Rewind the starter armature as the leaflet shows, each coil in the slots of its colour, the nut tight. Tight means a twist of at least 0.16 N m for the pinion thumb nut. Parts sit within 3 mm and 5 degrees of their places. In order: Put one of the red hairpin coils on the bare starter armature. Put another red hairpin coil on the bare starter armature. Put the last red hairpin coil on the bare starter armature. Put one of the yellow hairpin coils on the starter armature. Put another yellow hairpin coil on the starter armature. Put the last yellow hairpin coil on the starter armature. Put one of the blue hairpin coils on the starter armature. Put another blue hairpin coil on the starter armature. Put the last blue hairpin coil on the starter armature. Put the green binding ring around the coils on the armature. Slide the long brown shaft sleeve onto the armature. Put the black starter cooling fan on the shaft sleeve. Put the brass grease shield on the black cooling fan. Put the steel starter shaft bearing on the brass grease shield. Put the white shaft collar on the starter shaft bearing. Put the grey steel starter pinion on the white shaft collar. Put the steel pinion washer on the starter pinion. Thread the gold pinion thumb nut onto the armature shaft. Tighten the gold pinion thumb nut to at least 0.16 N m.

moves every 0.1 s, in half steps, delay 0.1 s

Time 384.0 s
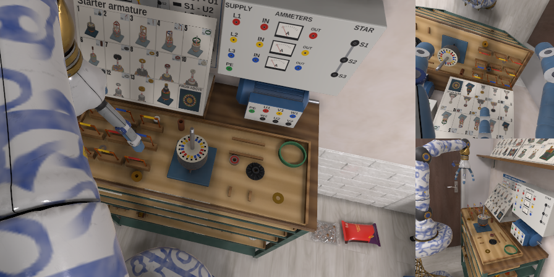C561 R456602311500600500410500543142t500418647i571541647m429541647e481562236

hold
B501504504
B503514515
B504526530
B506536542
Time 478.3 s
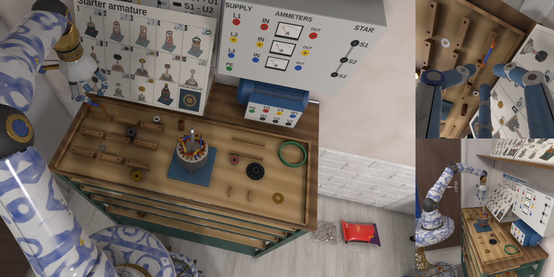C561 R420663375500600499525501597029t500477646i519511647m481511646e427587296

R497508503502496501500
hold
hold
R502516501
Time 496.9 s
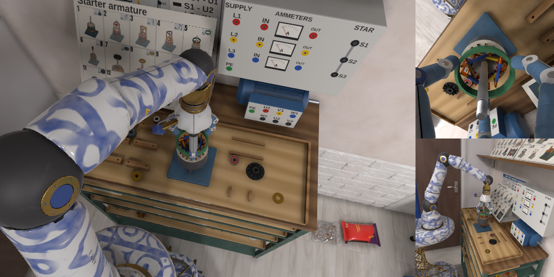C561 R495658335498600496496504600079t500452646i541524646m459524646e456567273

R497500497500500494500
R501500496
R503500497502500499500
R506502498504500501500
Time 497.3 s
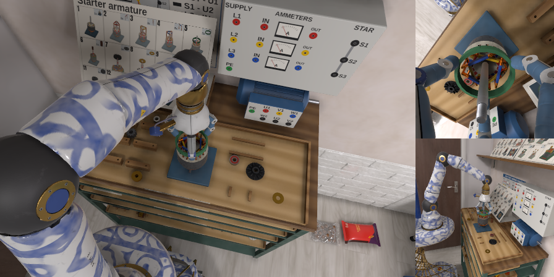C561 R495658335501600497496503600079t500452646i541524646m459524646e456566271

R504504499507500502500
R502506499
R500508500
R501508504499500504500
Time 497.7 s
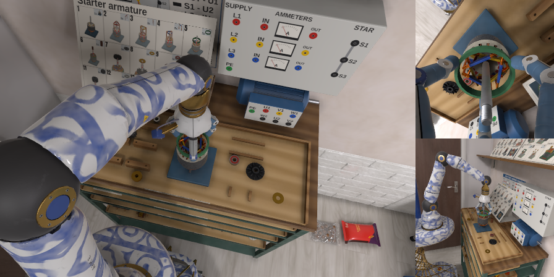C561 R496659335500600500496500600079t500452646i541524646m459524646e457566270

R501506504498500509500
R501502504
R499500502499500502500
R496500501498500499500
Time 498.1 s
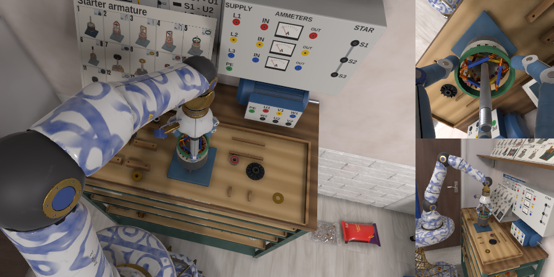C561 R496661335496600499496501600079t500452646i541524646m459524646e457567273

R496500499495500495500
R495500497495500495500
R499500496
R503500495504500499500i473482492
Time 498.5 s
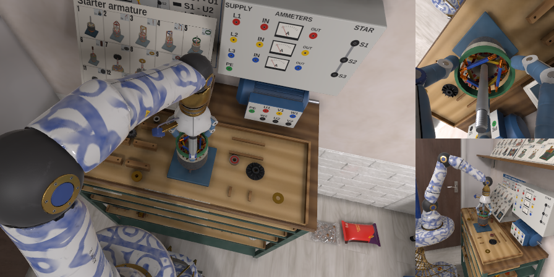C561 R495661335499600496496504600079t500452646i541524646m458524646e456567274

R503500497508500498500
R501504498508500498500
R502508499
R502510499
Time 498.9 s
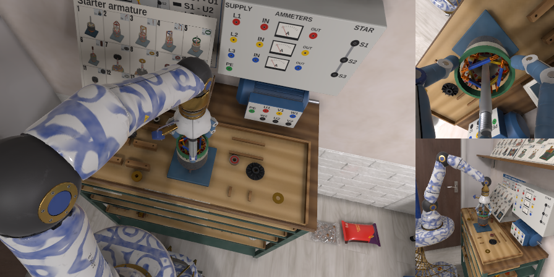C561 R496661334500600500496500600079t500452646i541524646m459524646e457566271

R502506501501500504500
R503504503502500508500
hold
R499500502
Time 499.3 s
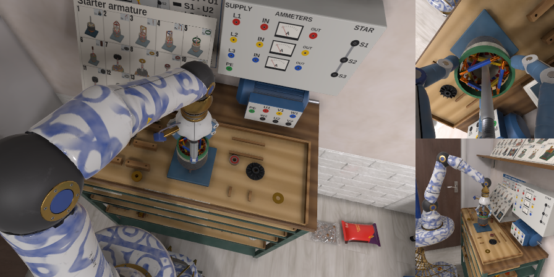C561 R496663335496600501496499600079t500452646i542524646m459524646e457567272

R497500503496500501500
R497500503494500500500
R498502501494500500500
R497500497498500499500
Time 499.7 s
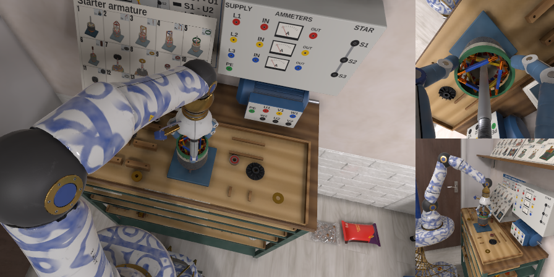C561 R496663335496600498496501600079t500452646i542524646m459524646e457567274

R498500494503500495500
R501500496505500495500
R499504498503500495500
R501510502501500498500
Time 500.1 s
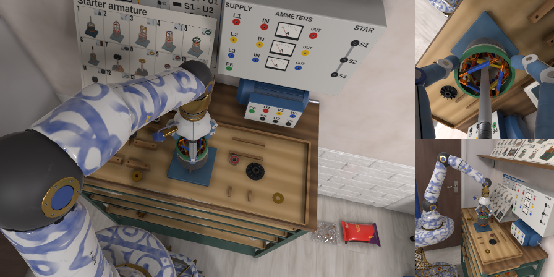C561 R496663335499600500496500600079t500452646i542524646m459524646e457567272

R501512502
R502512499
R500508500
R500504500
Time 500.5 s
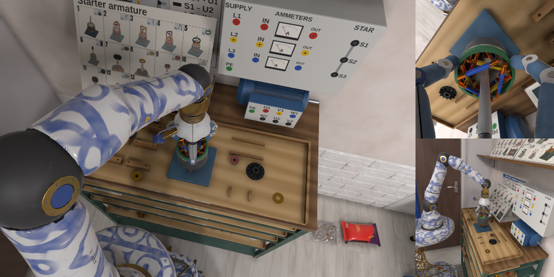C561 R496666335500600500496500600079t500452646i542524646m459524646e456567273

hold
hold
Ri472484492
hold
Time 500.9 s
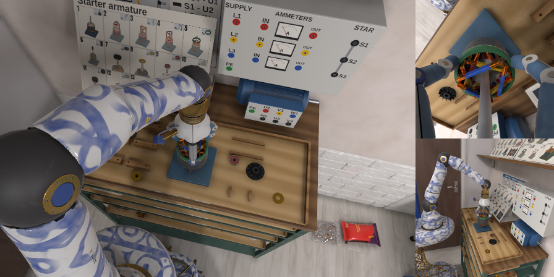C561 R496666335500600500496500600079t500452646i541524646m459524646e456567273

Rt500513498i484491497m516489497
Rt500501500i499499500m502499500
Rt500499500i501500500m499500500
Rt500499500i501500500m499501500
Rt500499500i501500500m499501500
Rt500498500i502501500m498501500
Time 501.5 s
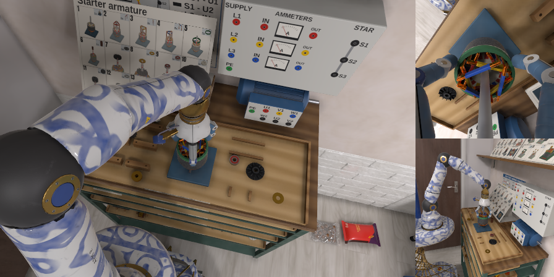C561 R496666335500600500496500600085t500449646i544525647m456525647e456567273

Rt500496500i504502500m496502500
Rm497502500
Rt500498500i502501500
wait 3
R500478500
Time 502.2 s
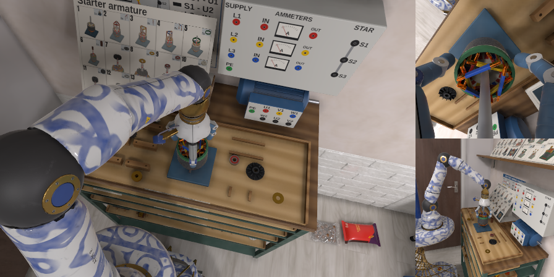C561 R496666335500600500496500600092t500446646i547527647m453527647e456567273

R500454500
R496432501
R486424508t500503500i497499500m502498500
R455448525t500509500i493496500m507496500
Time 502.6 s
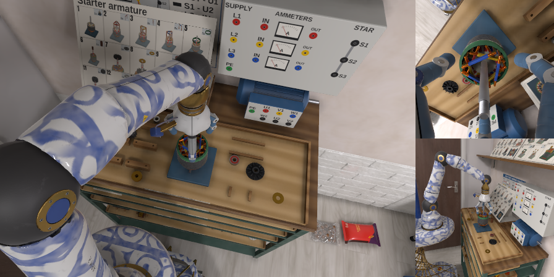C561 R495653335500600501496499600091t500446646i546527647m454527647e457565268

R426482549t500512500i489494500m510494500
R426522573t500512500i490494500m511494500
R447550589t500512500i490494500m510494500e465536586
R480572594t500512500i490494500m510494500e474550602
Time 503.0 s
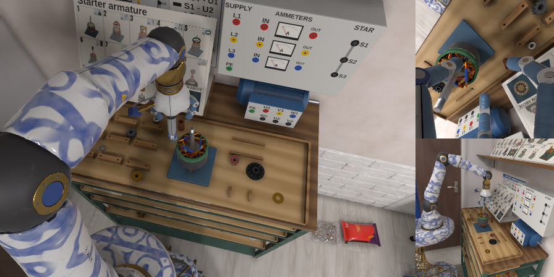C561 R481657352500600499496501600060t500463647i533519647m466519647e452569278

R505582590t500512500i490494500m510494500
R522586575t500510500i489494500m511494500
R527582553t500505500i496498500m505498500
R521568532t500503500i496498500m505498500
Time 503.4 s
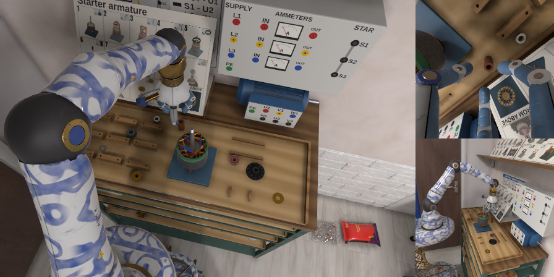C561 R484672365500600499496501600038t500474647i524514647m476514647e451581297

R512550513t500505499i494496498m506496498
R505526503t500501500i498499500m502499500
R502510499
Rm499501501
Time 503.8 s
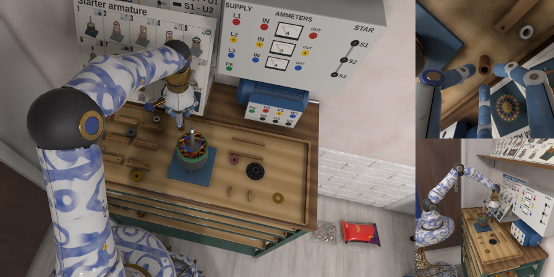C561 R485679367500600500496500600032t500476646i521512646m480512646e452584300

hold
R500500500
R501510502
R501518504
R501524504
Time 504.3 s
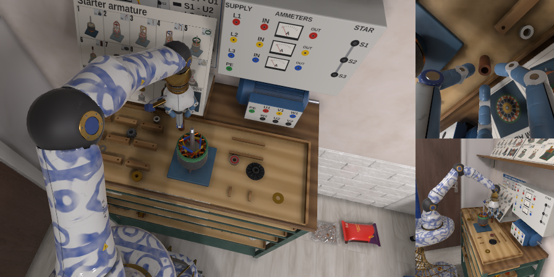C561 R485681367500600500496500600033t500476646i521512647m479513647e452584301

R502524501
R502520499
R500512500
hold
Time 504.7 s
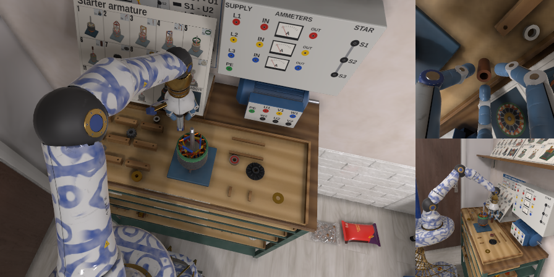C561 R486685367500600500496500600033t500476646i521512647m479513647e453586302

hold
Rt500502500i498498500m503498500
Rt500505500i496497500m505497500
Ri496497500
Rt500505500i495498500m505497500
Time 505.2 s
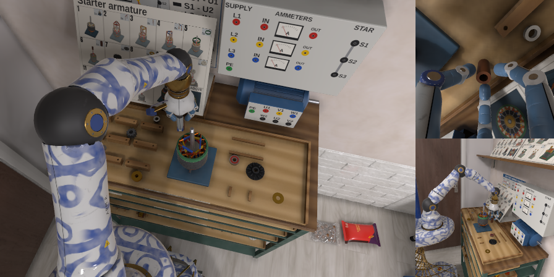C561 R486685367500600500496500600026t500479646i519511647m482511647e453586302

Rt500505500i495498500m505497500
Rt500505500i495498500m505497500
Rt500499500i498499500m501499500
Rt500505497i493496496m508495495
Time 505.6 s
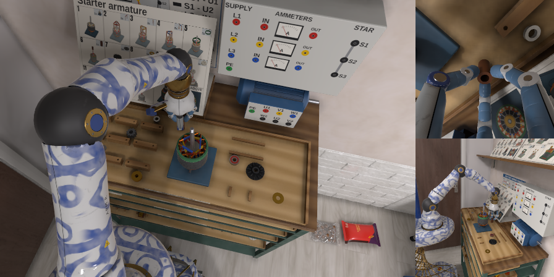C561 R486685367500600500496500600018t500483647i515509647m486509648e453586302

Rt500511494i486492491m515491490
Rt500516492i481489488m520489487
Rm518490489
Ri483491490
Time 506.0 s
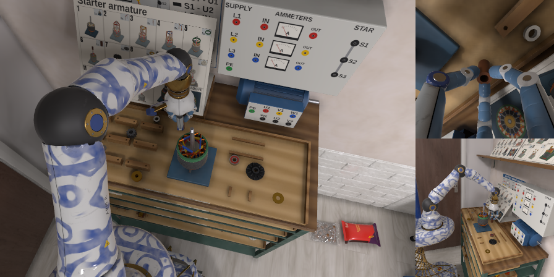C561 R486685367500600500496500600015t500484646i514507646m487508646e453586302

Rm518489489
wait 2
R500476500
R502448499
R503416495
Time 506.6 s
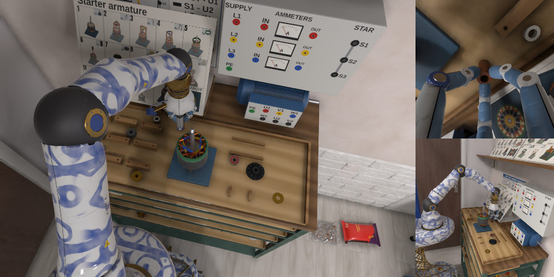C561 R486682367500600500496500600015t500484646i514507646m487508646e453584301

R502392491
R506378482e497464457
R509374473
R514376459
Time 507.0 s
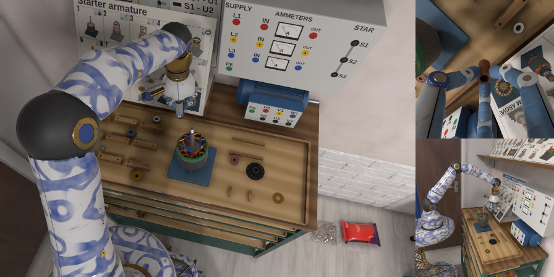C561 R487656364500600501496499600015t500484646i514507646m487508646e453576291

R517382446
R521390430498500499500
R526402419
R530424409
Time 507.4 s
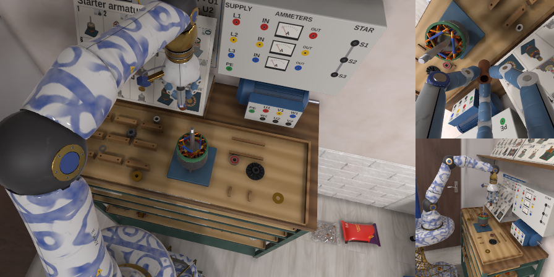C561 R491633350500600501496499600015t500484646i514507646m487508646e455568276

R528448412
R521484432
R512514460
R504520484
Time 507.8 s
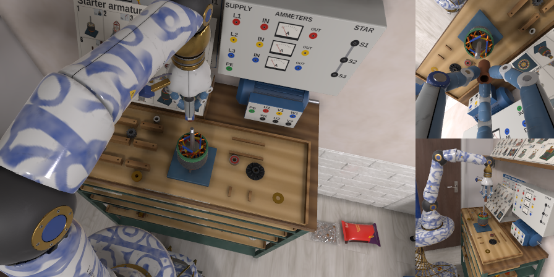C561 R495628336500600501496499600015t500484646i514507646m487508646e458564263

R501508496
Ri482492490m517488489
hold
hold
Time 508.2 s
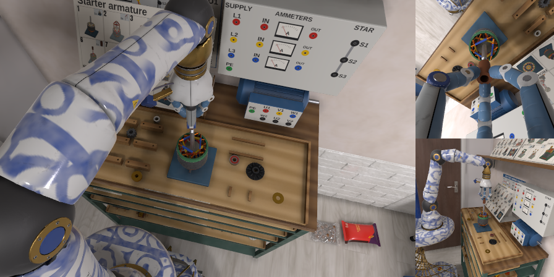C561 R495630335500600500496500600015t500484646i514508646m487508646e458563263

R500504500
R502510499502500501500
R502512499
R502510499
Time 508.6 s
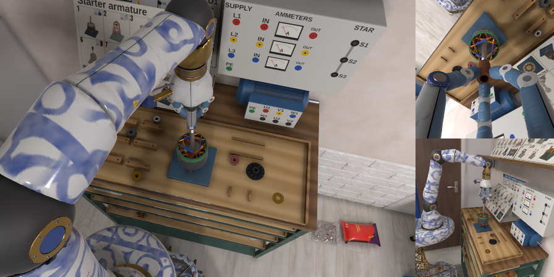C561 R495631335500600501496499600015t500484646i513508646m487507646e458563262

R500510500
R500510500
R500508500
R500506500
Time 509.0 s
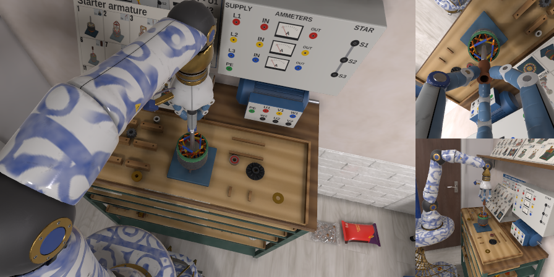C561 R495633335500600501496499600015t500484646i513508646m487507646e458563263

R500504500
hold
Ri483490490
hold
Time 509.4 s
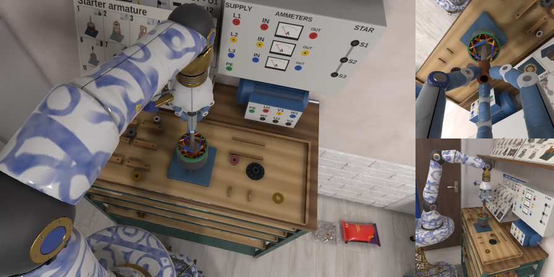C561 R495634335500600501496499600015t500484646i513508646m487507646e458563263

hold
R500512500
R501526498
R501540498
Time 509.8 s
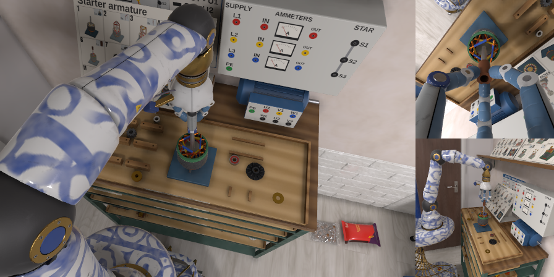C561 R495636335500600501496499600015t500484646i514507646m487507646e458564263

R500550500
R500556500
R500556500
R500556500
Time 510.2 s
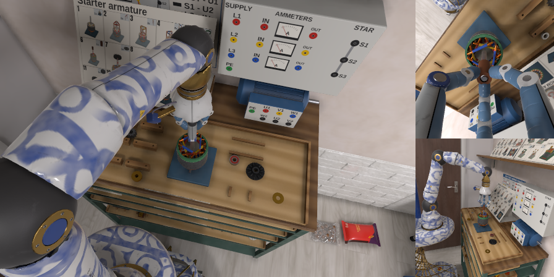C561 R496647335500600501496499600015t500484646i514507646m487507646e458564266

R500554500
R500544500
R500532500
R500518500
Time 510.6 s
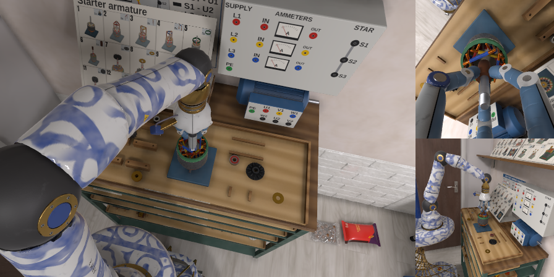C561 R496658335500600501496499600015t500484646i514507646m487507646e457565269

R500510500
R500506500
Rt500511495i487493493m513491492
Rt500504498i495498498m505497498
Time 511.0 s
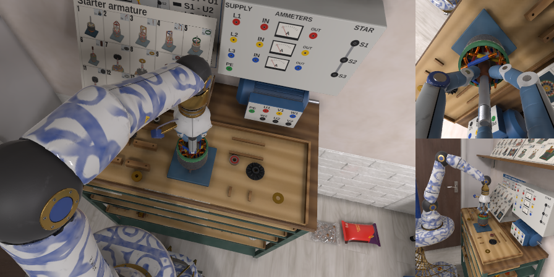C561 R496659335500600501496499600015t500484646i514507646m487507646e457566270

R502500499t500499500i501500500m499500500
Rt500499500i501501500m499501500
Rt500498500i501501500m499501500
R500500500i501501500m499501500
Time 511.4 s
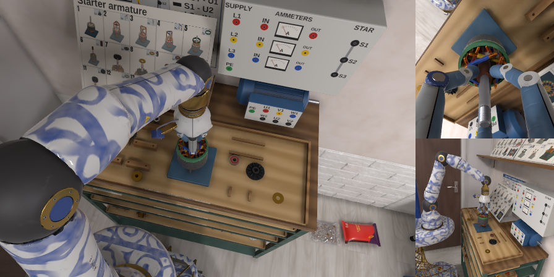C561 R496659335500600501496499600019t500482646i516509646m485509647e457566270

hold
hold
Rm499500500
Ri501501500m498501500
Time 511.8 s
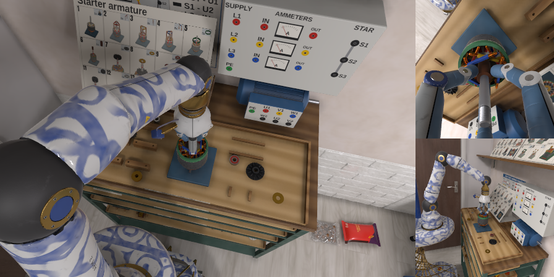C561 R496659335500600501496499600021t500481646i516509646m484509647e457566270

Rt500499500
Ri501501500
hold
R500496500t500497500i503502500m497502500
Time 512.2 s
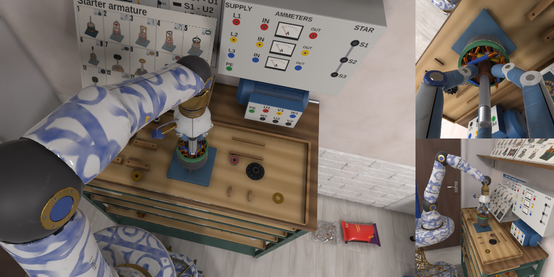C561 R496659335500600501496499600024t500480646i517510646m483510647e457566270

R500476500t500492500i507504500m492504500
R500452500t500487500i512507500m488507500
R502426501t500484500i515508500m485509500
R513418503t500488500
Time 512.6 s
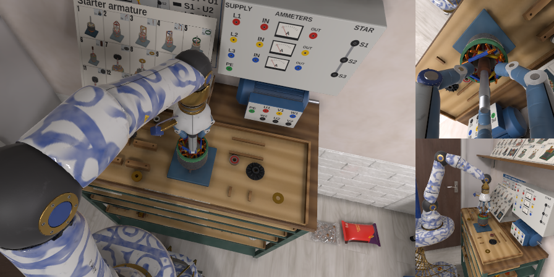C561 R496653335500600501496499600044t500469646i526515646m474515647e458564266

R548454508m494504500e501508520
R587502514
R607542513
R612564501
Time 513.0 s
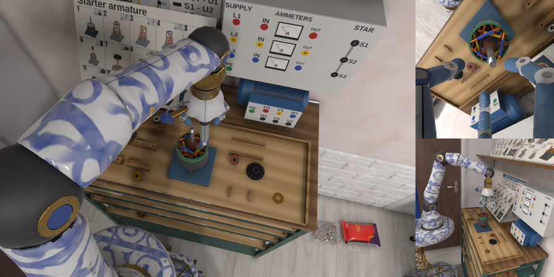C561 R508646337499600501496499600063t500460646i535520646m466520647e460568275

R607576490
R604582485
R596590479
R586594473
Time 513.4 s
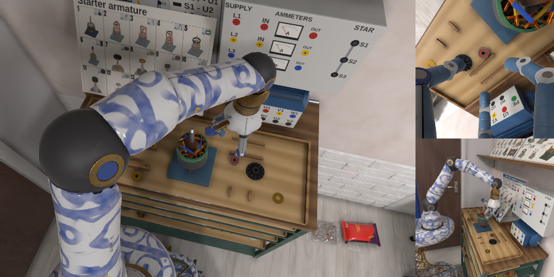C561 R530662335499600500496500600064t500460646i535520646m466520647e471576288

R567596472
R552594476499502498500
R531576483
R514554492e514520521
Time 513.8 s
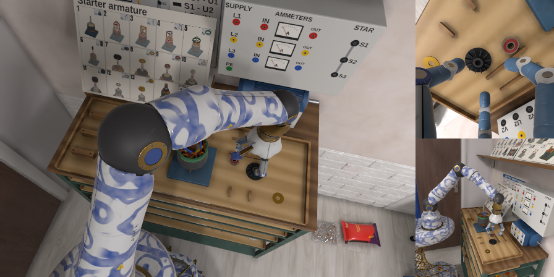C561 R543682329499600499497501600064t500460646i535520646m466520647e480583294

R503528495e501510512
hold
hold
R500500500
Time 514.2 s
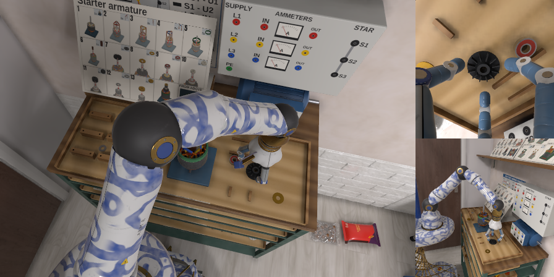C561 R544687328500600500497500600064t500460646i535520646m466520647e481585296

R500502500
R502510499
R502518499
R502522499
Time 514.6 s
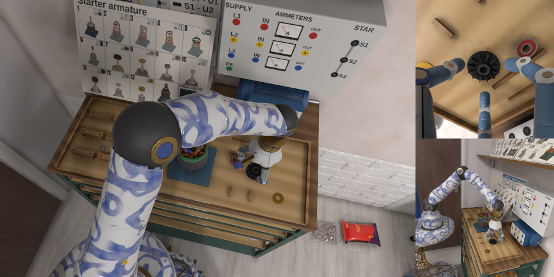C561 R544688328500600500497500600064t500460646i535520646m466520647e481585297

R500522500
R500518500
R500512500
hold
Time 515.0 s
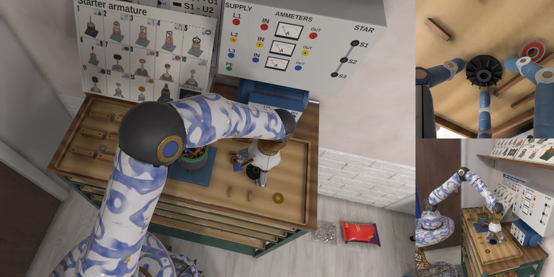C561 R544692328500600500497500600064t500460646i535520646m466520647e482587298

hold
R500500500t500502500i498499500m502498500
Rt500505500i496498500m504497500
Ri496498500m504497500
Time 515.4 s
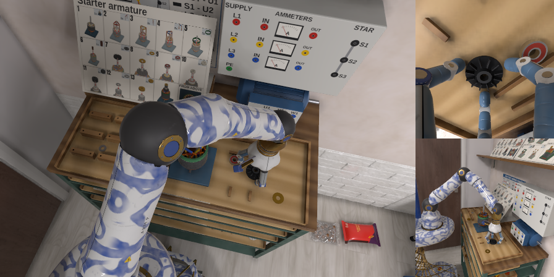C561 R544693328500600500497500600058t500463646i533518646m468518647e482587298

Rt500505500i496498500m505497500
Rt500504500i496498500m505498500
Rt500504500i496498500m505498500
Rt500504500i496498500m505497500
